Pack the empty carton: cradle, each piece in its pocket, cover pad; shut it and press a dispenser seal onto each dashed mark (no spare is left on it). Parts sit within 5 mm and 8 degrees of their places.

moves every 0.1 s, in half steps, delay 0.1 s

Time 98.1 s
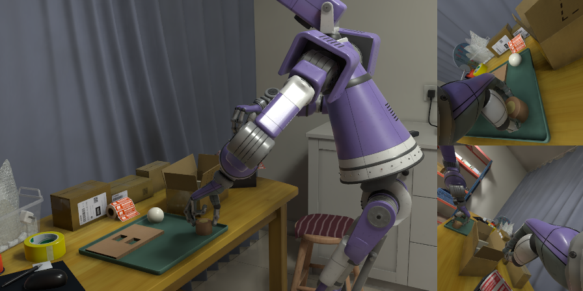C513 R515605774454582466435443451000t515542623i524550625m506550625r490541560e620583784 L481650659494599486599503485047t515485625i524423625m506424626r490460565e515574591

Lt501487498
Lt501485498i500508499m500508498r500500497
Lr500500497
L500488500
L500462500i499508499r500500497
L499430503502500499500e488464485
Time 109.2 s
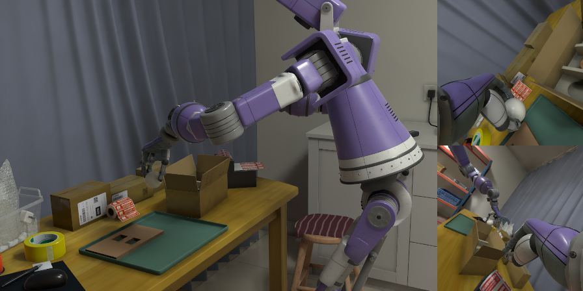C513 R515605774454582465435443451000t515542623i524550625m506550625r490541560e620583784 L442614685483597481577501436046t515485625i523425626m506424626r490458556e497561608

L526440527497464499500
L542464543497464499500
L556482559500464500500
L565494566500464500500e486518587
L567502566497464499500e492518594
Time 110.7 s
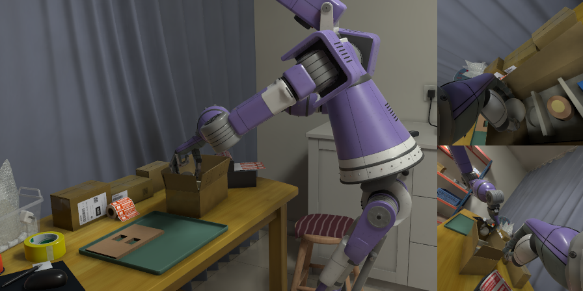C513 R515605774454582466435443451000t515542623i524550625m506550625r490541560e620583784 L467627709496597474599501487046t513485624i524425626m506424626r489457556e497576642

Lt502484498
hold
L500504500
L500534500
L498564501500498500500
L498572501
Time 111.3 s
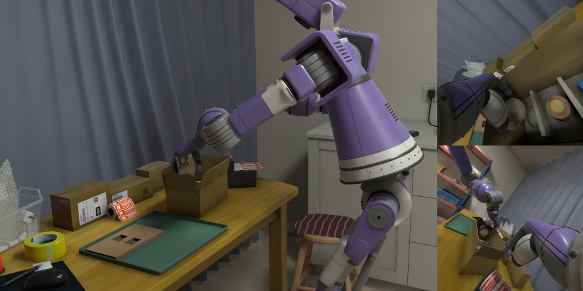C513 R515605774454582466435443451000t515542623i524550625m506550625r490541560e620583784 L467632709496597474599501487046t514485625i524425626m506424626r489457556e499579643

L500564500
L502548499
L500534500
L500522500
L500516500t502488498i499506499m500506498e501498504
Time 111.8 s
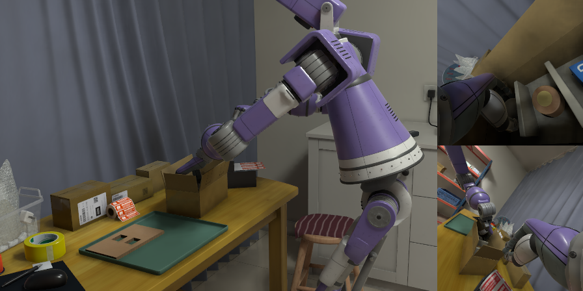C513 R515605774454582466435443451000t515542623i524550625m506550625r490541560e620583784 L467647709496597474599501488046t514485625i524425626m506424626r489457556e503584644

L500510500t501496500i500502500m500502500e499496503
L500504500t500501500i500499500m500499500
L500504500t499501500m500498500
Lt500501500i500498500m500498500
Lt500502500i500497500m500497500
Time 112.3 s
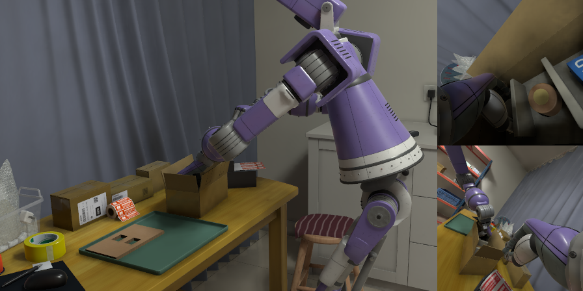C513 R515605774454582465435443451000t515542623i524550625m506550625r490541560e620583784 L467649709496597475599501488049t513487625i524424626m506423626r489457556e503583645

Lt500505500i500493500m500493500r500501502
L500500500t501506500m500492500r500501505
Lr501503506
Lt502502499m500496499r501502507
hold
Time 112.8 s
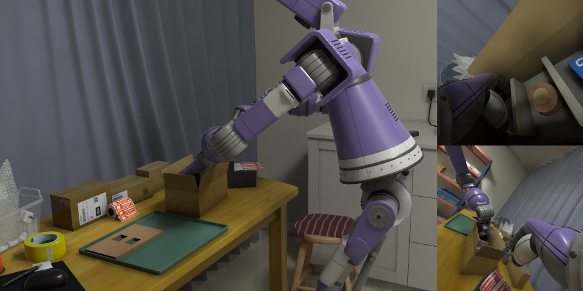C513 R515605774454582465435443451000t515542623i524550625m506550625r490541560e620583784 L467649709496597475599501488062t514492625i524417626m506415626r490459561e503583645

Lt501500500m501499499r500500503
Lt501500500m501500500r500500502
Lm501501500
Lt500499500m500502500
L500494500
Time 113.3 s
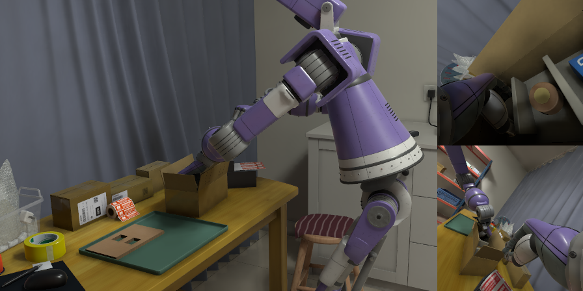C513 R515605774454582465435443451000t515542623i524550625m506550625r490541560e620583784 L467649709496597475599501488062t516492624i524417626m507415625r490460566e503583645

L500476500t499498500m499502500
L500454500
L500426500
L500406500t500496500i500504499m500503500
L500398500501502497500t500491500i500509499m500509500e473460488
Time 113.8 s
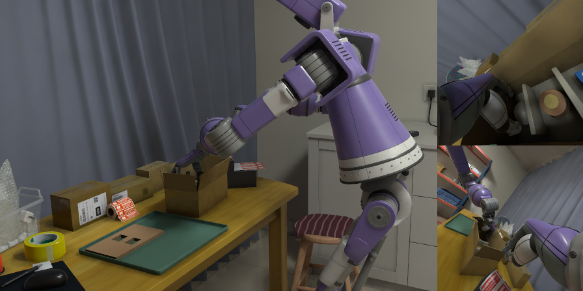C513 R515605774454582465435443451000t515542623i524550625m506550625r490541560e620583784 L467633709496597475599501488058t515490624i524418625m506417625r490460566e499579642

L499400496503506497500t500497500i499501500m500501500e471456483
L488404485505510496500i499500500m500500501
L478414467507514496500t500497500i500504500m500503500
L462448443508516497500i500505500
L446474423508516497500t500495500i500505500m500505500
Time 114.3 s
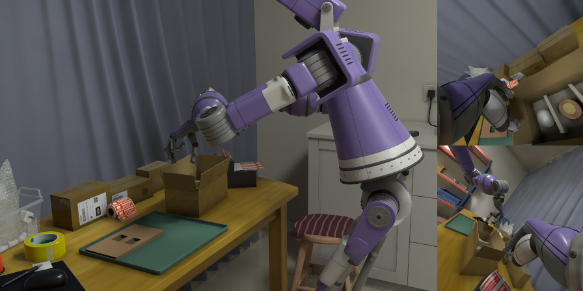C513 R515605774454582465435442451000t515542623i524550625m506550625r490541560e620583784 L462610702496598481597500477044t515483624i524425625m506424625r490460566e494568630

L441494415507514496500t500499500i500499500m500501500
L441504415508512497500t500495500i500502500m500503500r500500499e514472406
L442516416508512497500t500498500i500501500m500502500r499500500e520472411
L444526418508514497500t500496500i500502500m500502500r500500499
L445536420508514497500t500501500m501500500r500500501
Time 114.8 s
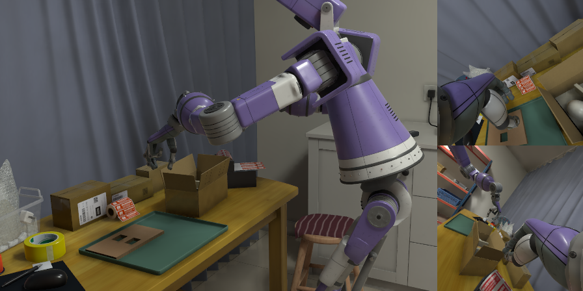C513 R515605774454582465435442451000t515542623i524550625m506550625r490541560e620583784 L446612679497599488593499464037t515479624i524427625m506427625r490460566e498562605

L448544423508512497500t500501500
L449546425508512497500t500501500
L446548423508512497500
L447548425508512497500m499500500
L449550425508514497500
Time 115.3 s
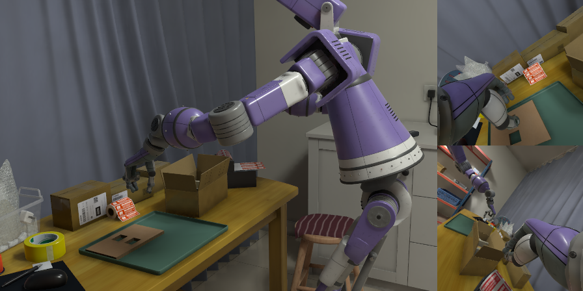C513 R515605774454582465435443451000t515542623i524550625m506550625r490541560e620583784 L431625658499600495588498453038t515480624i524427625m507427625r490460566e503560595

L452554428508514499500
L458558438508512499500
L475562464
L488558485e493522523
L496540495
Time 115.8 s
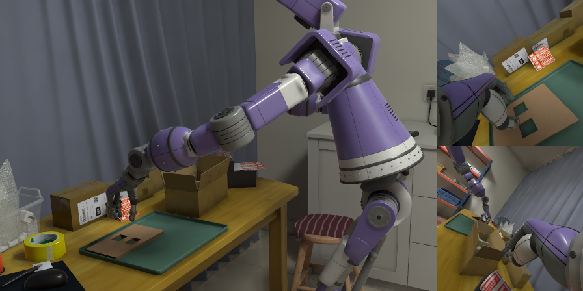C513 R515605774454582466435443451000t515542623i524550625m506550625r490541560e620583784 L423641645501600500584500446038t515480624i524427625m506427625r490460566e503565599

L499518498
L499506498
hold
hold
L503530501
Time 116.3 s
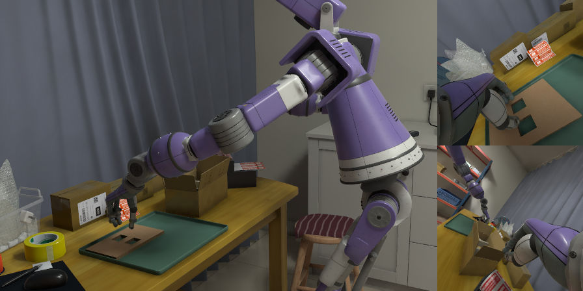C513 R515605774454582466435443451000t515542623i524550625m506550625r490541560e620583784 L422643644500600500584500446038t515480624i524427625m506427625r490460566e503566600

L503556501
L503558501
L500538500
L500526500
L499516498
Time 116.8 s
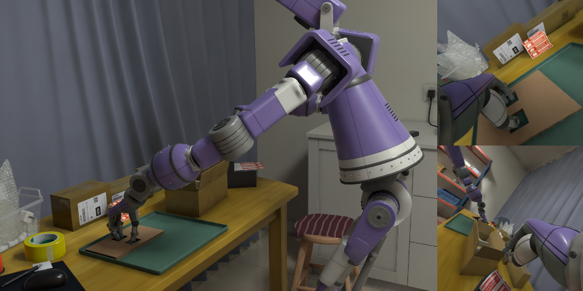C513 R515605774454582466435443451000t515542623i524550625m506550625r490541560e620583784 L423655645500600500584500446038t515480624i524427625m506427625r490460566e503573606

L500508500
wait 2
L500502500t500497500i500502500m500502500
L500500500t500492500i500508500m500508500
Lt500488500i500511500m500512500
Lt500494500i500505500m500504500
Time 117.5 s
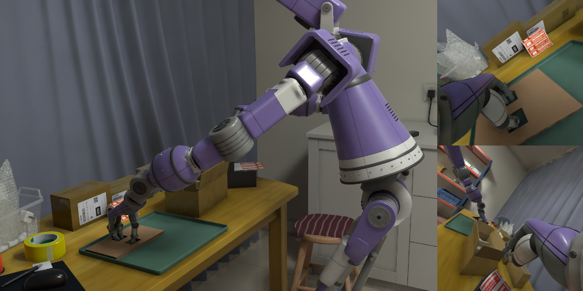C513 R515605774454582465435443451000t515542623i524550625m506550625r490541560e620583784 L423656645500600500584500446029t515476624i524432625m506432625r490460566e503573607

Lt500493498i500503499m500502499r500500499
Lt501487496i499505498m500505497r500500497
Lt501484495i499507498m500508497
Li499507498r500500497
L500496500i499507498r500500497
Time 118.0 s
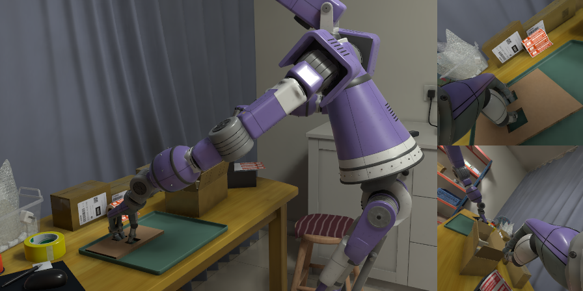C513 R515605774454582465435443451000t515542623i524550625m506550625r490541560e620583784 L423656645500600500584500446018t515469623i524437625m506437624r490460564e503573607

L500474500r500500497
L500448500r500500497
L504422505i499507498r500499497
L508406512500498500500
L518406528500496500500r500499497
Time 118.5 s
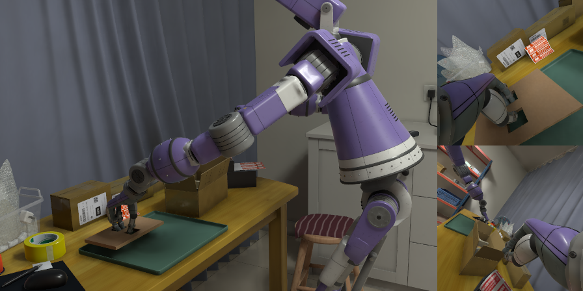C513 R515605774454582465435443451000t515542623i524550625m506550625r490541560e620583784 L423645645500600500584500446018t515469623i523437625m506437624r490460559e503568600

L527412541500496500500e500456470
L532418550499496498500
L535420553r500499499
L538426561502496499500
L540436562
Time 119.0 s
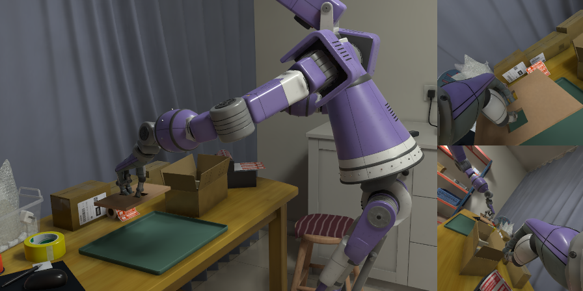C513 R515605774454582465435443451000t515542623i524550625m506550625r490541560e620583784 L430621656500600499586500449018t515469623i523437625m506437624r490458556e504557593

L546450573500498500500
L551470580499496498500
L555486585
L555496587500496500500e480518545
L555500587
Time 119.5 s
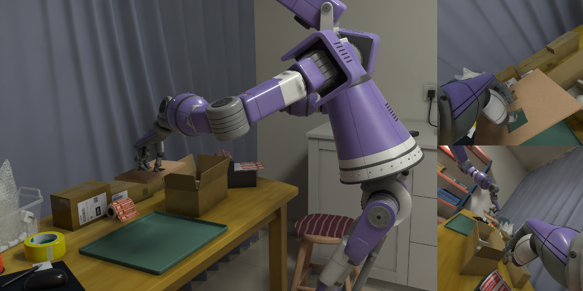C513 R515605774454582465435443451000t515542623i524550625m506550625r490541560e620583784 L445610679500600500588500453018t515469623i523437625m506437624r490458556e499559601

L555500587500498500500
L555502585499498498500
L555502585501496497500
L553504581e485522568
L553508579500498500500e491520571
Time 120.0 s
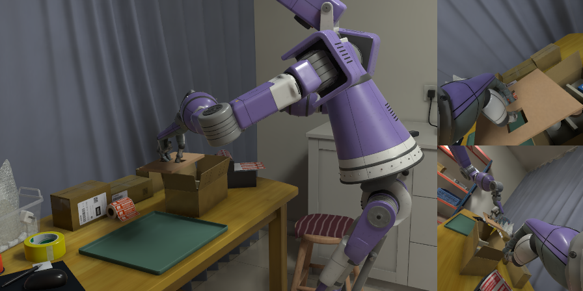C513 R515605774454582466435443451000t515542623i524550625m506550625r490541560e620583784 L460610702500600500590500456018t515469623i523437625m506437624r490458556e495566618

L549512574e496520569
L545516569e500520568
L540518562
L536514555
L523510536
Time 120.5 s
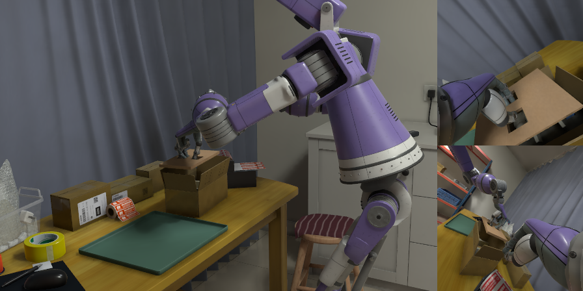C513 R515605774454582465435443451000t515542623i524550625m506550625r490541560e620583784 L471613720500600500590500456018t515469623i523437625m506437624r490458556e494571634

L513506519
hold
L500500500
hold
hold
L500538500
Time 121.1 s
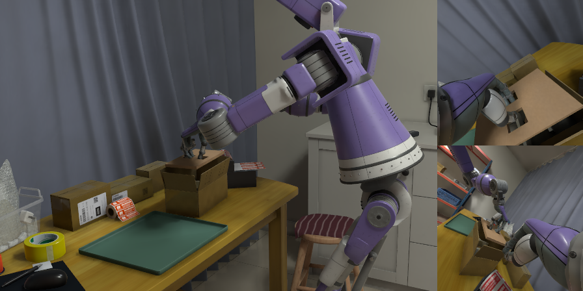C513 R515605774454582466435443451000t515542623i524550625m506550625r490541560e620583784 L475615726500600500590500456018t515469623i523437625m506437624r490458556e495573639

L502574499
L502580499e516526497
L500566500
L500550500
L500536500
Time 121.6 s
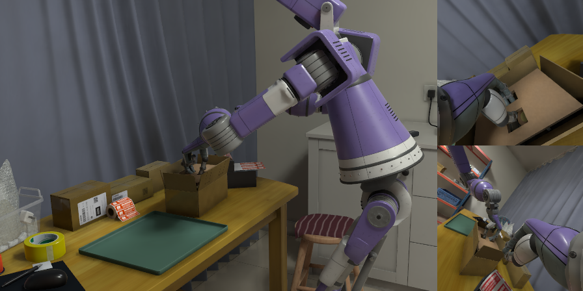C513 R515605774454582466435443451000t515542623i524550625m506550625r490541560e620583784 L475631726500600500590500456018t515469623i523437625m506437624r490458556e499578639

L500526500
L500518500t501490498i499505499m500506498r500499500
L502512499t500497499i500502499m500502499r500499500
L502506499t500501500i500499500m500499500r500501500
Lt500501500m500498500r500501500
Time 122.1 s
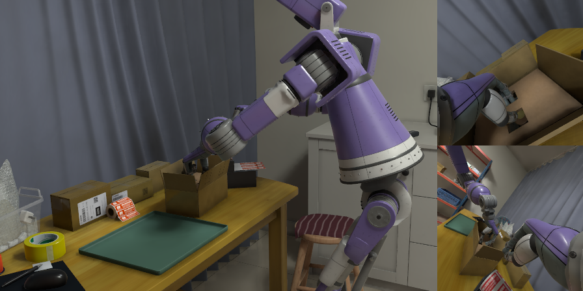C513 R515605774454582466435443451000t515542623i524550625m506550625r490541560e620583784 L475638726500600500590500456018t515470624i523437625m506437625r490457556e501581639

Lt500501500i500498500m500498500
Lt500502500i500497500m500497500
Lt500504500i500496500m500496500
Lm500496500r500500502
Lt500503500i500497500r500501505
L500496500t500502500r500502506
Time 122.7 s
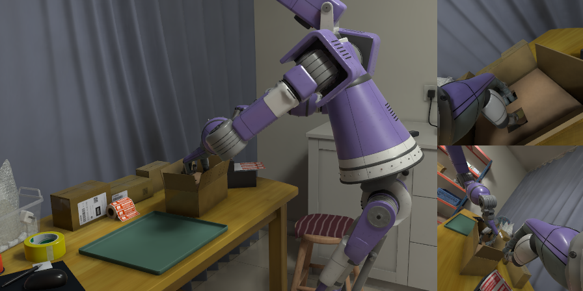C513 R515605774454582465435443451000t515542623i524550625m506550625r490541560e620583784 L475638726500600500590500456029t515475624i524431625m506431625r490458557e501581639

L500480500t500502501m500499501r500502506
L498464501501504502500t500504501i500496501m500496501r500501505
L497462499501516502500t500509500i500491500m500491500
L496468495499530503500t500514500i500486500m500486500
L496468495499536503500t500517500i500484500m500484500e479468471
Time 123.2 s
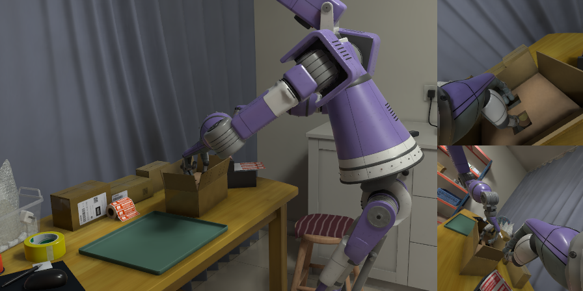C513 R515605774454582465435443451000t515542623i524550625m506550625r490541560e620583784 L475631725499600500586501449043t515482624i524424625m507424625r490460565e498577636

L496470495499536503500t500518500i500483500m500483500r500500501e480466473
L496470495501538502500t500518500i500483500m500483500
L496470495501538502500t500517498i500487500m500483500
L496470495499536503500
L494472494499536503500i500495499
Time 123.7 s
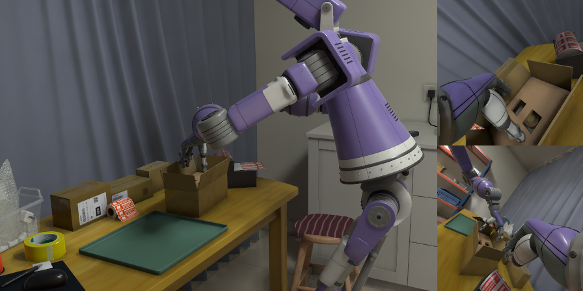C513 R515605774454582465435442451000t515542623i524550625m506550625r490541560e620583784 L474623724496600500565502424094t515507624i524399625m507399626r490460566e495570630

L493474492501536502500
L492480490501536502500
L489482487499538503500
L487484486499536503500
L486488484501536502500
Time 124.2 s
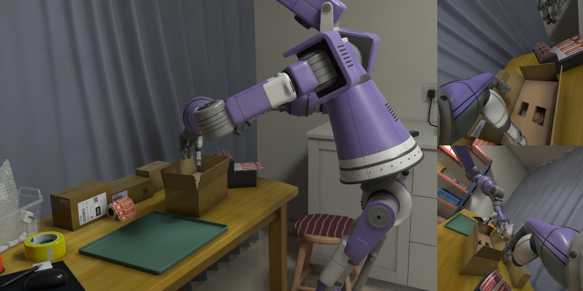C513 R515605774454582465435443451000t515542623i524550625m506550625r490541560e620583784 L471616721494600501531503405096t515512623i524395624m507394626r490460566e492562623

L485494480499536503500
L484496478499536503500
R497502497 L481498477501538502500
R476514479e480506498 L481500477499538503500
R452526457500498500500 L481502477499538503500
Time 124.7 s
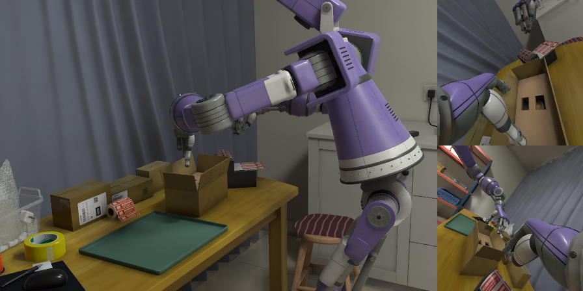C513 R514605774454582466435443451000t515542623i524550625m506550625r490541560e619584784 L467615715492600503497503400096t515512623i524395624m507393626r490460566e491558621

R442530448 L481502477499538503500
R445532449500498500500 L482504479499536503500
R448536452 L485504482499538504500
R457540462 L488512485499534504500
R474546473 L490534489501522502500e500508517
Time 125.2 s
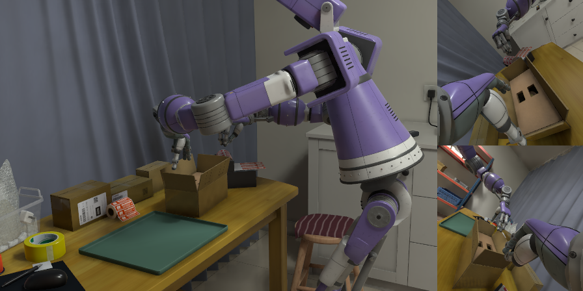C513 R500614761455582464436443450000t515542623i524550625m506550625r490541560e607590779 L462616710491599505465502406096t515512623i524395624m507393626r490460566e491559623

R488548483 L492550494500510500500
R493542486500498500500 L501538510
R492528482 L514516527
R483508468 L520504540
R474498450 L525506548
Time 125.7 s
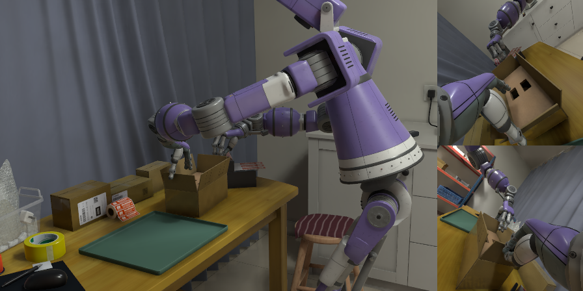C513 R495625754455582464436442449000t515542623i524550625m506550625r490541560e601595773 L462624713491599506455502411096t515513623i524395624m507393626r490460566e491563629

R468506437 L526512550
R470524436e476514479 L523518549
R477534451 L520522540t501498501
R485534467 L517528532
R493520486 L512528523
